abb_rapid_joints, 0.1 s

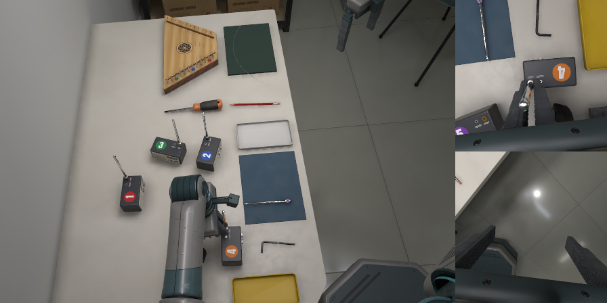R joints 98 38 -83 70 -88 104 -148, 720 -334 212, 0 0 -100, 0 -100 0, 128. L joints 86 61 -86 101 102 -89 95, 552 353 72, -14 -19 -97, -82 58 0, 10. Torso joints 625. Camera 228 550 1126, 41 -30 -86, -64 -77 -4
T_ROB_R: MoveAbsJ [97.9,38.3,-82.6,69.9,-88.5,103.6,-147.9], vmax, fine, tool0;
T_ROB_R: g_MoveTo 128.0;
T_ROB_L: MoveAbsJ [85.8,60.7,-86.4,101.4,101.5,-89.1,95.5], vmax, fine, tool0;
T_ROB_L: g_MoveTo 9.6;
Set_torso [624.7];

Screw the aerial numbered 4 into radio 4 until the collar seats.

T_ROB_R: MoveAbsJ [98.0,38.2,-82.6,69.7,-88.4,103.7,-147.9], vmax, fine, tool0;
T_ROB_L: MoveAbsJ [86.2,55.2,-87.4,98.5,99.3,-96.4,59.8], vmax, fine, tool0;
T_ROB_L: g_MoveTo 0.4;
